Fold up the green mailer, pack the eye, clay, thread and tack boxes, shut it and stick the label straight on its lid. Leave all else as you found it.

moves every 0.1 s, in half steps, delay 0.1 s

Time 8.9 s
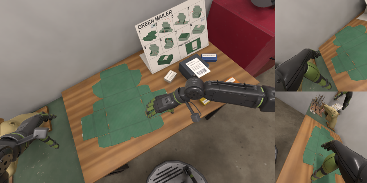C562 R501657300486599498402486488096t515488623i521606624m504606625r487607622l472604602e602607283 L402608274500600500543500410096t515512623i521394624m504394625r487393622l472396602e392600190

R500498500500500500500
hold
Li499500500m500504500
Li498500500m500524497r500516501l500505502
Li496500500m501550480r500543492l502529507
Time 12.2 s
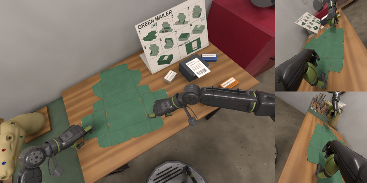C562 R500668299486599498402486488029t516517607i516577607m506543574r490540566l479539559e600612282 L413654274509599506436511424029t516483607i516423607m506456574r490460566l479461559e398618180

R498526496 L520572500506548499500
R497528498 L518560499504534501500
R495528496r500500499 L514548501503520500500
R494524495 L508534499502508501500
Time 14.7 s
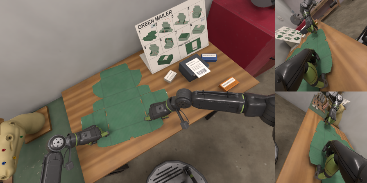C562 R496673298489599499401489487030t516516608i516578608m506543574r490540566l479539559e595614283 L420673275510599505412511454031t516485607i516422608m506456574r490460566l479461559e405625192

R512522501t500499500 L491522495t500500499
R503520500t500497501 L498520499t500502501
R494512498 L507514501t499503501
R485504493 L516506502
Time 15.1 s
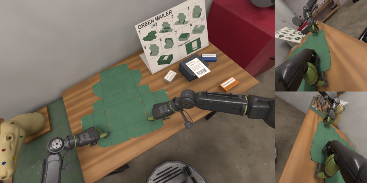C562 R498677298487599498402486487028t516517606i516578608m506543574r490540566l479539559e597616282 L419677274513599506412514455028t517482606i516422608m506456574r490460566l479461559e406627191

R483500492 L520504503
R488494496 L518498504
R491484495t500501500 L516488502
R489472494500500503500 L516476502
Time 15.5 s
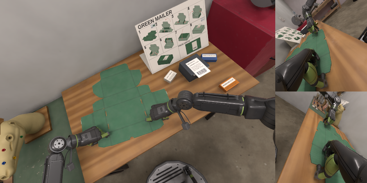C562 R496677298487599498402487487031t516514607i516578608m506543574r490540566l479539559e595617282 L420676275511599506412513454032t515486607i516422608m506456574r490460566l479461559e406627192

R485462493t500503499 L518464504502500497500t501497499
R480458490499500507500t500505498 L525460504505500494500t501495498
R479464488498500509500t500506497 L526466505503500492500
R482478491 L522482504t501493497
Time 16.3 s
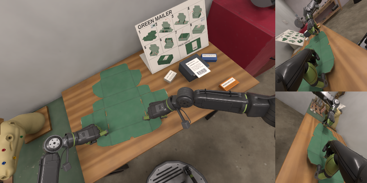C562 R493668297484599498402484487031t516514607i516578608m506543574r490540566l479539559e595614283 L423667276514599508412516454031t516485607i516422608m506456574r490460566l479461559e405625191

Lt501494498
Rt500505498
hold
hold
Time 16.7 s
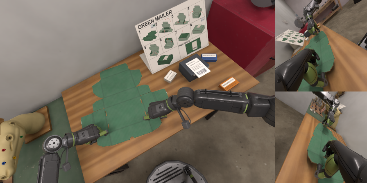C562 R493668297484599498402484487029t516517607i516578608m506543574r490540566l479539559e595614283 L422667276514599508412516454029t516483607i516422608m506456574r490460566l479461559e405625191

Lt500496498
R488504493e493506502 L518508504e500506500
Rt500504498e495512503 Le497514500
R488506493e496520505 Le497524500
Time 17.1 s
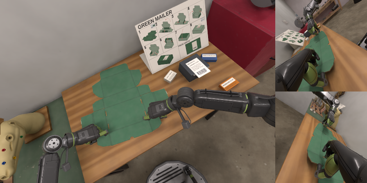C562 R493667297484599498402484488029t516517606i516578608m506543574r490540566l479539559e595614284 L422667276514599508412516454029t516483606i516422608m506456574r490460566l479461559e404625191

Re496526505 Lt500497499e497530500
Rt499503499e496528505 L518508504501502496500e497532500
Re496528505 Le499532502
R488506493e495526503 L516510502t500497499e499528502
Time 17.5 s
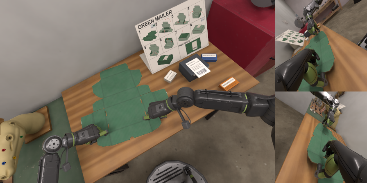C562 R493667297484599498402484488029t516517606i516578608m506543574r490540566l479539559e596618285 L423667276514599508412516454029t516483606i516422608m506456574r490460566l479461559e403629191

R488508493t500503499e495522503 Le500524503
Re493516502 L518512504
Rt500503499 Lt501497499
hold
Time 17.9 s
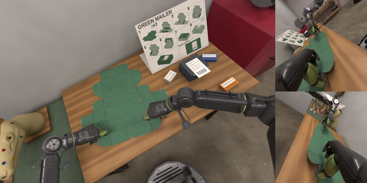C562 R493667297484599498402484488030t516516607i516578608m506543574r490540566l479539559e596621286 L423667276514599508412516455030t516484607i516422608m506456574r490460566l479461559e402633191

R489508494
L516510502
hold
R488506493 L518508504501500496500
R480498490498500509500 L525498507503500490500
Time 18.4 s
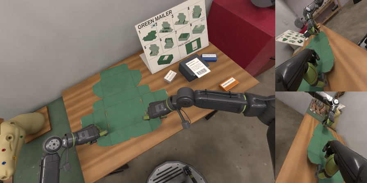C562 R493667297484599498402484488030t516516607i516578608m506543574r490540566l479539559e596621286 L423667276514599508412516455030t516484607i516422608m506456574r490460566l479461559e402633192

R469488488496500518500 L535488510507502485500t500497499
R457484484496500525500 L547484514510502477500
R445490480495500529500t500504499 L555492518512502471500
R438506479494498533500 L561508520513502467500
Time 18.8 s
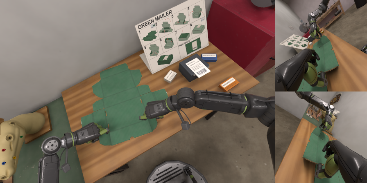C562 R487661295471596498405471488027t515519606i516578608m506543574r490540566l479539559e596622285 L429660277525596514415528456027t516481606i516422608m506456574r490460566l479461559e402634192

R440524483493498535500 L562526521514502465500t500502501
R444538484492500537500t502494502 L560540521516500464500t500507503
R451528485495500539500t501496501 L550530517517500465500t500504502
R467530484497500530500t501496501 L539528505514500473500t500503501
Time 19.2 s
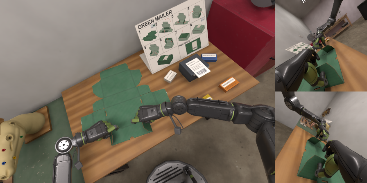C562 R473665292448585493415448490027t516519606i516578608m506543574r490540566l479539559e591632282 L441665283547585524424553461028t516482607i516422608m506456574r490460566l479461559e409643192

R480530487498502522500 L530528501510500480500t499502501
R489524491500502513500t500497501 L517524501506500489500t499502500
R495518496499500507500 L507518501504500495500t500501500
L503516500
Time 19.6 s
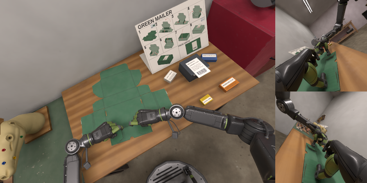C562 R469669290437577492423436491030t516515607i516578608m506543574r490540566l479539559e587644274 L446669283557577529431564465031t515485607i516422608m506456574r490460566l479461559e415649192

hold
Rt501499500 Lt501500500
hold
R500512497 L506514499
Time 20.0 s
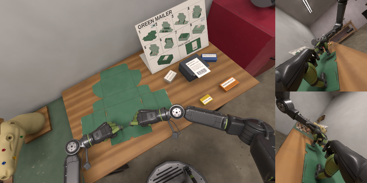C562 R469670290437577492423437491030t516516607i516578608m506543574r490540566l479539559e587645273 L446669283556577530431563465030t515484607i516422608m506456574r490460566l479461559e415649192

R505510494500498503500 L511510496
R511508489 L520508490499498494500t501501500
R522506482499496502500 L532506482499496494500
R535504474499494502500 L543506470500496497500t504500500
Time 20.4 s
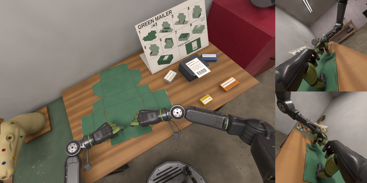C562 R470670289437577492423436490027t515518607i516578608m506543574r490540566l479539559e588645273 L448669282556577530432563464030t513484607i516422608m506456574r490460566l479461559e415650190

R545504469499492502500e538500481 L550508465500494497500t506501500
R546502467499492502500t502495500e540498481 L552508462501494496500e507516449
R545502469499492502500e539498480 L554510461499494494500t507501500
R543500470499492502500e539496480 L554512461498494496500t508501500
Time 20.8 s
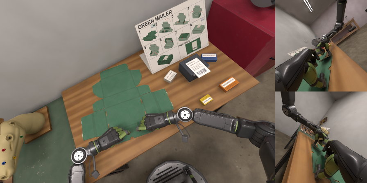C562 R479670283437577489424436486031t516515607i516578608m506543574r490540566l479539559e596644270 L456668276554577533432563462030t512484607i516422608m506456574r490460566l479461559e416652181

R545500472499494502500t501498499 L553506465501492496500t504500500
R545500472500494500500t501499499 L548498464500492497500t500500499
R542500472500492500500 L544498463500492497500
R538500474500492500500 L539498470501494498500t498500500
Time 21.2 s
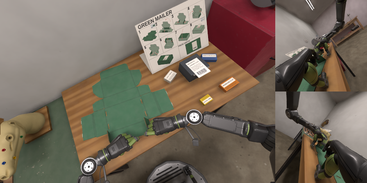C562 R488670277438577486425436483031t516515607i516578608m506543574r490540566l479539559e604643266 L467670268553577535435564458030t518484607i516422608m506456574r490460566l479461559e418654172

R530500478500494500500t500499499 L531498476501496498500
R522500484 L522498484
Rt500499499 L512498491500498500500t499500500
L502500497
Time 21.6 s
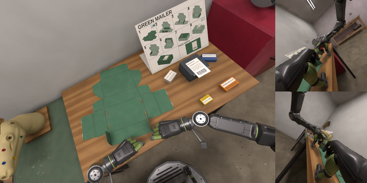C562 R494670273438577484426436481030t516515607i516578608m506543574r490540566l479539559e610641262 L473670264553577537437564456030t517484607i516422608m506456574r490460566l479461559e419655166

Rt500499499 L498500499
hold
Rt500500499
Rt500502499i500498500 Lt500498500i500502500
R500490497501500496500t500505499i500495500 L501488498498506503500t501495500i501505500
R499476494503504487500t500505500 L502476497494514511500
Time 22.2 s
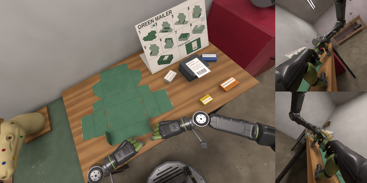C562 R494670273438577483426436481029t516516607i516578608m506543574r490540566l479539559e610641262 L473670264553577537437564456029t516484607i516422608m506456574r490460566l479461559e419655165

R498462493506506479500t501505500i501495500 L495464496490520520500t501495500i501505500
R498454493508506473500i501496500 L487456495487524526500i500504500
R497456500507504472500e491438554 L464458497486522527500i500503500
R495464509505502474500t500501500e480456545 L442466500487518526500
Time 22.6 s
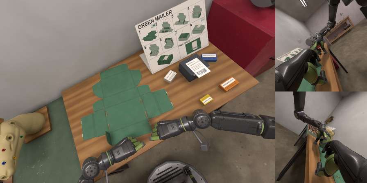C562 R494664272449585488417448481020t517522606i517571608m506543574r490540566l479539559e611631271 L472663263546585525424552461020t517478607i517429608m506456574r490460566l479461559e412649174

R495476516505500474500t500501500 L419478503489514524500
R491482521506496477500t499500500i500498500 L406484503490510523500t499499499i500503499
R489486527506494477500t500499500i500499500 L401488506491506521500t499501500i500501500
R488488531506494477500t500501500 L402490512492504519500t500498499i501503499m500500499l500500499
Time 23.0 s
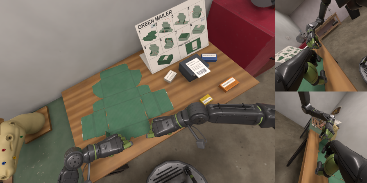C562 R494659276466594492409466479018t517523606i517569608m506543574r490540566l479539559e605624279 L455658263532594512412534466018t517477607i517431608m506456574r490460566l479461559e404640182

R482492539506496479500 L416494526492504519500t501499500i500499500m500501500r500500501l500500501
R475496549505498481500 L434498539494504521500m500500501
R472504552504498482500 L452504549495502519500m500500501l500500501
R472512549503500487500t500502500i500498500 L469512549495500513500t500498500i500502501
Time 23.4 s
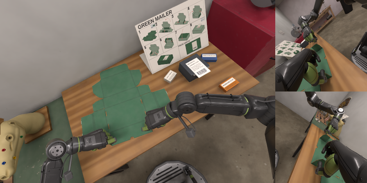C562 R490658285482598495405482475017t517524606i517569608m506543574r490540566l479539559e594622286 L436657269518598506407519468016t517475606i517431607m506457574r490460566l479461560e401633189

R478520534503500492500t500505500i500496500 L483520538497500510500t500499500i500501500r500499499l500500499
R488528519504500495500t501505500 L494528521i500501500
R497528508t500501499i500498499 L498528509500500503500t500499499i500502499
R500524500t500498500i500499500 L500524500t500499500i500501500
